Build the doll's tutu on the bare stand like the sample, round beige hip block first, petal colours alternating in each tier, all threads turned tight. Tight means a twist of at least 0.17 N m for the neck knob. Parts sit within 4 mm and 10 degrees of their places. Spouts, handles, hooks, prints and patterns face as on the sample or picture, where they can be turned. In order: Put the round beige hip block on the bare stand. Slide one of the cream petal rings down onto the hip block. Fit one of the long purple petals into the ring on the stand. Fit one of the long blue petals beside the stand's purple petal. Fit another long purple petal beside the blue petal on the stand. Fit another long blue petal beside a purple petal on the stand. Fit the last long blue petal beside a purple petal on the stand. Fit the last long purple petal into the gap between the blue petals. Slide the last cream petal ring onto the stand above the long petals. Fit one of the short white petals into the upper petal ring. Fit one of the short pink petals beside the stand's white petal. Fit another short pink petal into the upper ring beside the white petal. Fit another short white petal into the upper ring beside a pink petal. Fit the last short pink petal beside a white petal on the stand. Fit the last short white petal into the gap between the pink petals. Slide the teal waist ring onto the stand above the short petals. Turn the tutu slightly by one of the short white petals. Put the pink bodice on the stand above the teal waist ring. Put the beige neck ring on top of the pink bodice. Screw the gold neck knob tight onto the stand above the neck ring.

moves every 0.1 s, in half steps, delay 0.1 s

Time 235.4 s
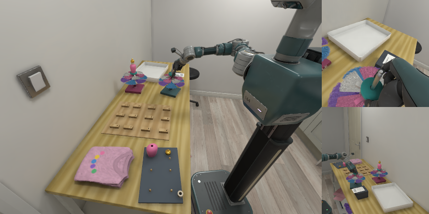C537 R527617512463593496499504600032t514514624i516578625m506545563r490543556l478541551e628561489

Rt503518497
hold
hold
hold
Rt502514498i501487498
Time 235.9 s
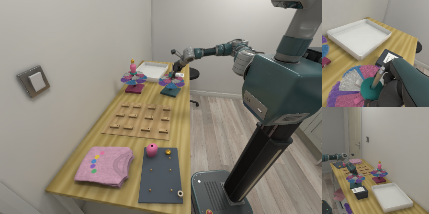C537 R527618512463593496499504600032t515514624i515578625m506545563r490543556l478541551e628561489

Rt500505500i500495500
Rt500499500i500501500
Rt500499500i500501500
Rt500498500i500502500
Rt500498500i500502500
Rt500494500i500505500m500500502r500499501l500499501
Rt500496500m500499506r500497503l501498503
Rr500498506l500498505
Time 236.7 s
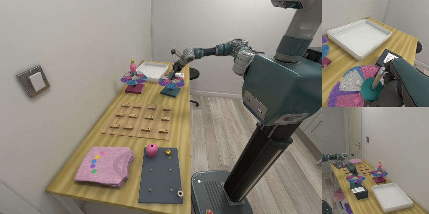C537 R527618512463593496499504600040t514509624i515584626m506545564r490542556l478541551e628561489

Rm500500506r500499504l500499503
R503496498m500500506r500500503l500500502
R513488498r500500502l501500502
R527480496502500499500
R544476486510498500500m500500501r500500502
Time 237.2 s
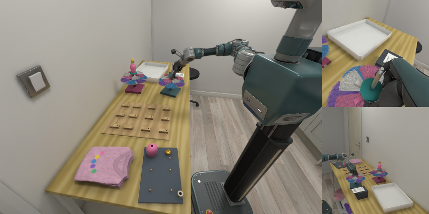C537 R528617512463593496499503600042t515507624i515586625m506544573r490540562l478539556e631561488

R553478475520494501500m500500501r500500502l500500502
R546496461536486502500r500500502
R527516452546478502500r500500502l500500502
R508518463532482504500r500500502e518506490
Re507510495
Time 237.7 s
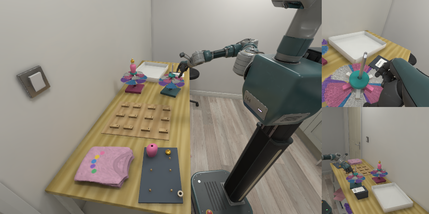C537 R539616504461591516488477597042t515507624i515586625m506544574r490540565l478539559e641560483

hold
hold
R507510475520484501500t501503500i500498500
R512522455539466500500t501508500i500492500
R517528444543454499500t500512500i500488500
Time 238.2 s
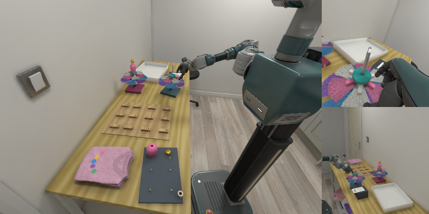C537 R538617503459589520483471594041t515508624i515585625m506544574r490540566l478539559e642560482

R517528447539450497500t500511500i500488500
R516528450535446495500t500510500i500488500e526470484
R513528449530442494500t500509500i500489500e508448494
R512528450524440488500t500509500i500494500e500442497
R511526453520442486500t500499500e494448499
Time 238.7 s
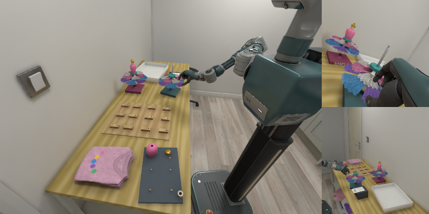C537 R543624488449582527441444559016t515524624i515567626m506544574r490540566l478539559e648551479

R508530463517448486500t501510498i502487497m500500499r500500499l501500499e486462505
R505536472512458486500t500501500i500498500m500499500r499500500l501500500e484482509
R498538490506474491500t500506499i500495499m500500499r500500499
R492532503t501515495i502488495m500500498r500500498l500500498
R492518506t499500501i499503501m500501500r500500501l500500501
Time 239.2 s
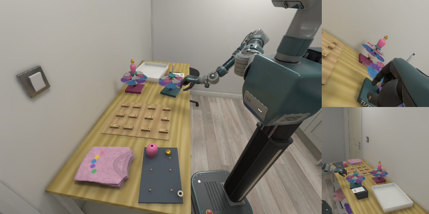C537 R544633482450585517420447527006t515531624i516560625m506543574r490540566l479539559e644548480

R497506502m500500501r500500501l500500501
Ri498511503
Rt500496501
R496500501
R486500515
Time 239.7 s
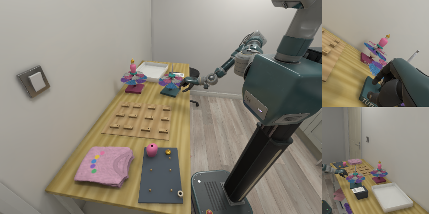C537 R544635482450585517420447527008t514530625i515563625m506544574r490540566l479539560e644549481

R477500530500502500500
R479500529
R487500519
R492498510
R492500510
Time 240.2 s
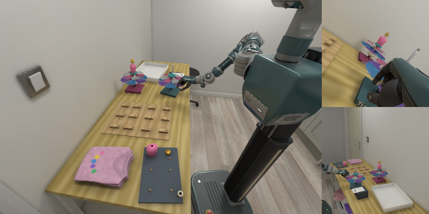C537 R540635488450585517420447528008t515530625i515563625m506543574r490540566l479539560e642550482

R488502504500506500500
R484502499500514500500m500501501
R480504492499520498500
R479502490499522498500m500501502
R479502490499522498500
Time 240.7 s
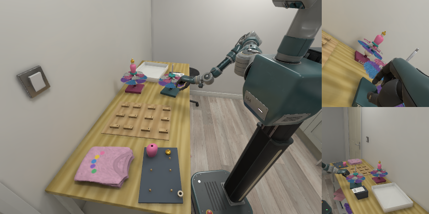C537 R538635488451584522423446534008t515530625i515563625m506543574r490540566l479539560e638550484

R483502493499518498500
R487502495499514498500m500501501
R489502495499512498500
hold
R498500497
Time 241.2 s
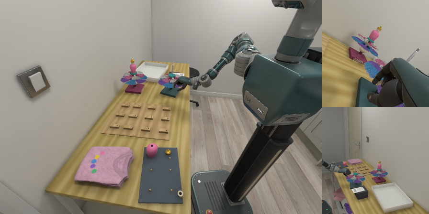C537 R534635486455584529429447546009t515530625i515564625m506544575r490540566l479539560e629553488

R502500489
R506500477
R506492464
R507486461m500500499
R506488474
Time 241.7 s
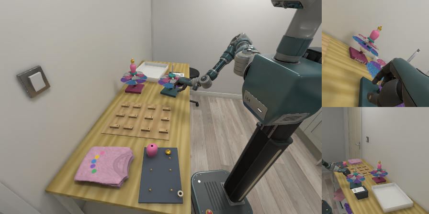C537 R535634483455585529429447546009t515530625i515564625m506544575r490540566l479539560e628553488

hold
hold
R499500498
R500500500
R498506514
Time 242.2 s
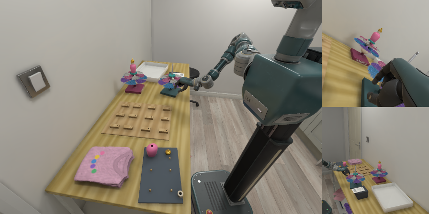C537 R535633480455585529429447546009t515530625i515564625m506544574r490540566l479539560e629553488

R496514529500502500500
R496512532
R496504522
R496498512
R497500510m500500501
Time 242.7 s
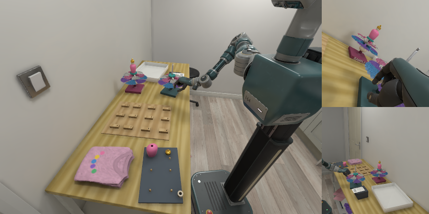C537 R534635485455585529429447546009t515530625i515564625m506543574r490540566l479539560e629553488

R493502507500506500500
R488502501499512498500e468502510
R484502499499514498500e460502513
R485502496499512498500m500501501e456502511
R489502498500512500500e464500511
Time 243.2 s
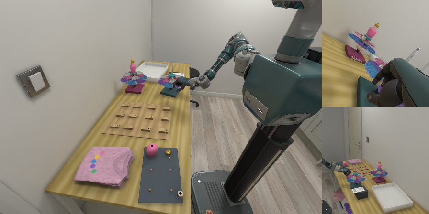C537 R532635486458585533433447552008t515530625i515564625m506543574r490540566l479539560e622553490

R493502497499510498500e469498507
R496500498m500501501
R498500497
R501500487
R503500476e483496504
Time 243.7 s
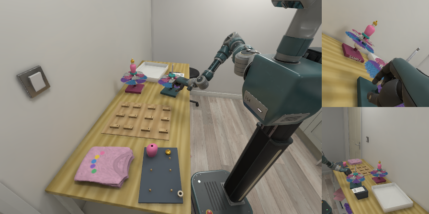C537 R531635485460585535435447555009t515530625i515564625m506544575r490540566l479539560e617553491

R504492463e473494504
R503486459m500500499e472494502
R501488473e484496501
R502496489e496496501
Re499498498
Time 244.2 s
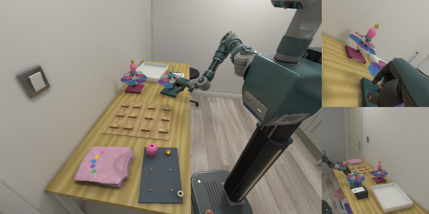C537 R532633479460585534435447555009t515530625i515564625m506544574r490540566l479539560e613552492

hold
hold
R492494496505500494500t500498500i500502500
R483490493512498486500t500492500i500508500
R468482489521496473500t500487500i499513500
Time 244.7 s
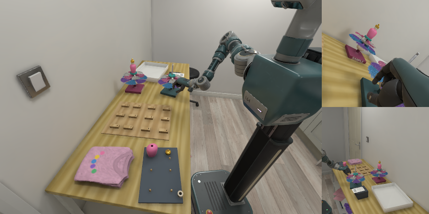C537 R530632478463585538433448553012t515527625i515566625m506544574r490540566l479539560e611552492

R455474485530494462500t500483500i499517500
R445470477534492452500t501485500i500515500
R439472472535490446500t500490500
R436476464533488443500
R436482454529486441500i500501500
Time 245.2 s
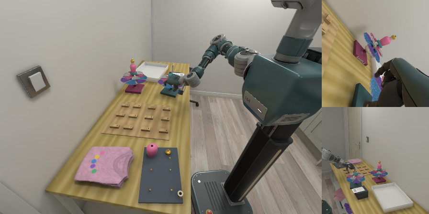C537 R517626474495580560412469535041t515509625i515585625m506544574r490540566l479539560e591559493

R440488442521484436500
R443490432514482436500e379512467
R448490422505478438500
R450492415501476438500
R457498411496474439500
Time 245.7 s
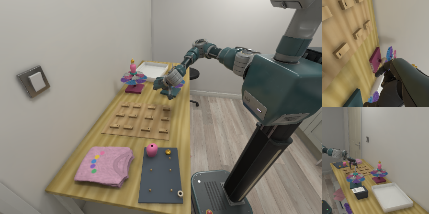C537 R505623459524568569403514519041t515508625i515585625m506544574r490540566l479539560e566562486

R461502405490470441500
R467502404484466445500
R472502400479464449500e433494447
R476502400476462451500
R478504398472462453500
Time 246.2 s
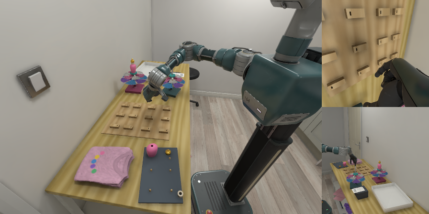C537 R495623432536561571424563484041t515508625i515585625m506544574r490540566l479539560e540562468

R482504401469460459500
R487504402465458461500
R490504402465456464500
R491504404464456466500
R494504404462454470500e471518452
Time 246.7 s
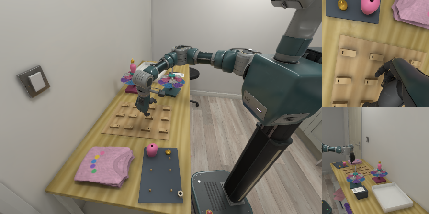C537 R490625406533568565464573442041t515508625i515585625m506544574r490540566l479539560e529565454

R496504407457454474500e476520456
R497502409456456475500e477522453
R500504410457456477500e476524448
R500504410455456480500e482532449
R503504413451458483500e486536451
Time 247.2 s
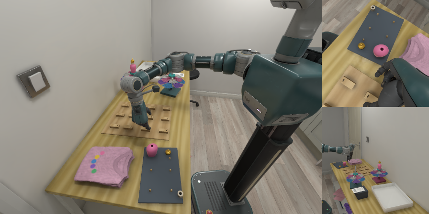C537 R489627384528582550504551414041t515508625i515585625m506544574r490540566l479539560e524569444

R505508416449458487500
R506510418449460487500
R505512423453464489500
R505516433459468490500
R504522451472478495500
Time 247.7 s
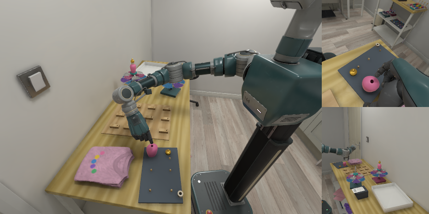C537 R490631360527594519543505410041t515508625i515585625m506544574r490540566l479539560e521581428

R504524468
R503514483497498500500
R504506495
hold
hold
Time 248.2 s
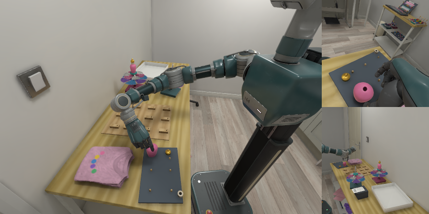C537 R490634356528595514547500412041t515508625i515585625m506544574r490540566l479539560e521584424

hold
hold
hold
R504498499
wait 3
R513512505501494502500
R524526510501490502500
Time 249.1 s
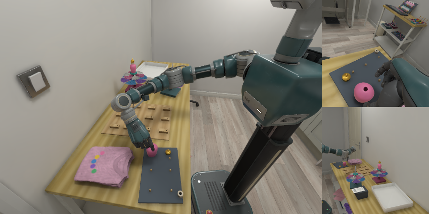C537 R490634356528595514547500412041t515508625i515585625m506544574r490540566l479539560e521584424

R521536510e507512507
R510536503e503510498
R503534498
R502528496
R503514498
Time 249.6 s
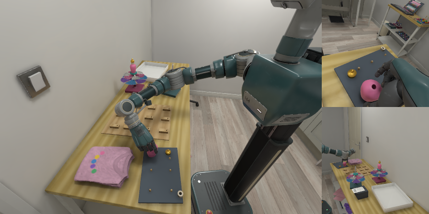C537 R493642358527595516551500414041t515508625i515585625m506544574r490540566l479539560e523587425

hold
hold
hold
Rt500501500i500497500
Rt500507500i500492500
Rt500510500i500488500
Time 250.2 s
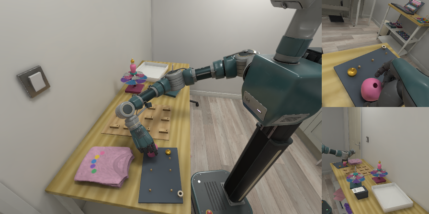C537 R493644358526595516551500414040t515508625i515584625m506544574r490540566l479539560e523588425

Rt500509500i500494500
Rt500508500i500495500
Rt501503499i501494499
Rt502518496i503478495m500500498r500500498l500500498
Rt503533489i505464487m500500497r500500497
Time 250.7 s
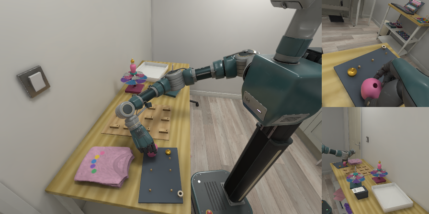C537 R493644358526595516551500414026t515518624i516573625m506544574r490540566l479539559e523588425

R502496499t503536488i504464486m500500497l501500497
R502482499t503534489i504466487m500500497r500500497l501501497
R502464503t503529492i501469490m500500497r500500497
R507440524500504500500t505525494i499472492m500500497l501500498
R515426553500510500500t504519496i503479495m500500497r500500497l500500498
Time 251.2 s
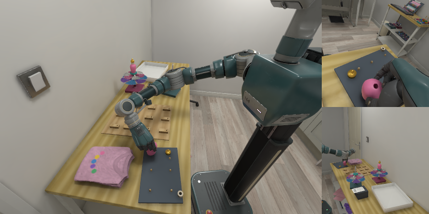C537 R493640359526595516550500414024t514519624i514572625m506544569r490540562l479540556e523587426

R521428586500522500500t502514498i503485497m500500497l500500498e528470607
R524440605500536500500t501510499i502489498m500500497r500501497l500500498
R526446614500548500500t500507499i501492499m500500497r500501497l500501498
R529448614499554498500t500506499i500494499m500501498r500501498
R529448614499556498500t500504499i500495499m500501500r499502499
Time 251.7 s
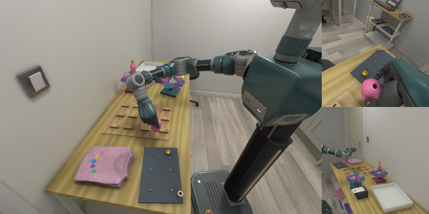C537 R499622386529595506518500402026t516517625i515573626m506544564r490541557l479541552e537579461

R529448614499558498500t500503499i501496499m500500502r500501501l500500501e606456614
R529448614502558499500t500507499i501494499m500499503r500500502
R529448614502556499500t500511499i501491499m500499501
R529450614500556500500t500517497i501485497r500501500
R529450614500558500500t501521496i502480495m500501498r500501498l500500499
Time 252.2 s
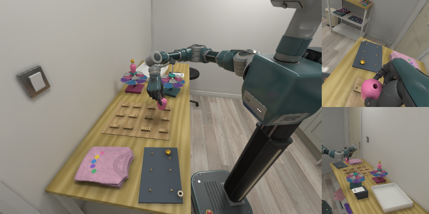C537 R505610412529595492472500404026t515517624i515573626m506544566r490541559l478541553e560569482

R529450614500558500500t501517497i502483496m500501498l500501498
R529448611499556498500t501514498i502485497m500501498r499501498
R527448613499556498500t501512499i502487498m500500498
R530448613502556499500t501510499i502489498e614448506
R529448614502556499500t500508499i501491498m500500499e608456498
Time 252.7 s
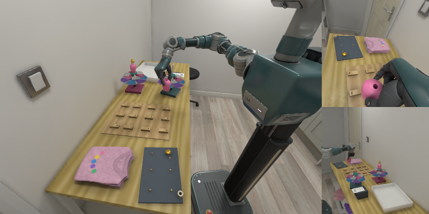C537 R513595445520595477425500434026t515517625i515572626m506545563r489543556l478542551e599551493

R530448613500556500500t501506499i501493499m500500501e601462491
R530448613500558500500t500505499i500495499m500500502r500499502l501499501e592464485
R529448611500558500500m500499503r500499503l501499502
R529448611502556499500t501509499i501493499m500499503
R529450611502556499500t501512498i501490498m500500501r500500501
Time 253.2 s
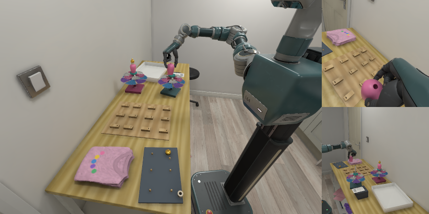C537 R520582474506595470402499480026t515516624i515572626m506544566r490542559l478541553e621542489

R529454611502556499500t501513498i502489498m500501499r500501498l500500499
R529460614500558500500m500501498l500501498
R530476616500556500500t500510499m500501497
R530496616501552502500i501489498r500500498
R526516611503540500500
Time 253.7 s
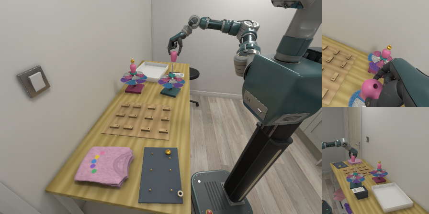C537 R527575505490595471404499529026t514517624i516572626m506545563r490543557l478542551e632535484

R522528602502528499500
R513534567t501509499i500491498
R504530534500506500500
R499516508t501508499i500492498m500499501
R499504498i501492499r500500501
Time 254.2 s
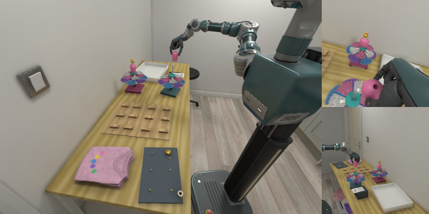C537 R530581521487595472409500542027t514517624i514572625m506545563r490542556l478542551e631537485

Rl501500501
Rt501512498i502490498
Rt501510499r500501499
Rt500508499i501491498
Rt501508499r500500499
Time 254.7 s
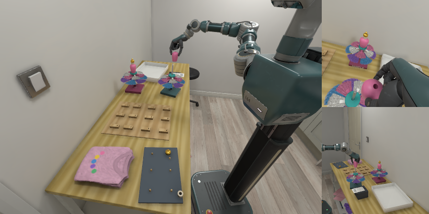C537 R530582520487595473409500542026t515517624i515572625m506544564r490543557l479542552e631537485

R498498497t501513498i501489498l500500499
Rt501514498i502488498m500501499
hold
Rt501512499
Rt501511499
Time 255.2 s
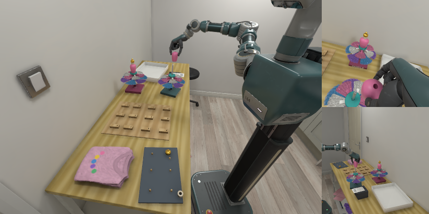C537 R530582520487595473409500542026t515518624i515572626m506545563r490543556l478542551e631537485

R497498485t501509499i501489498
R490498468503500500500t501508499i501491498
R485502457t500507499i500493499m500499501l500500501
R482506454503502500500t500506499m500499502r500500501
R488506465r500500502l501499502
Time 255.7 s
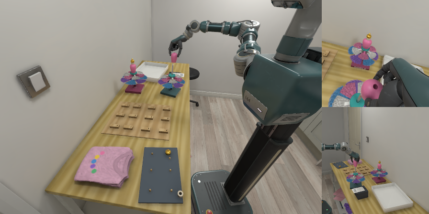C537 R527582513487596474409499542026t515517625i515572626m506545564r490543556l478542552e632535484

R495504482m500500502
Rr500499502
hold
hold
R499500496
R499504496
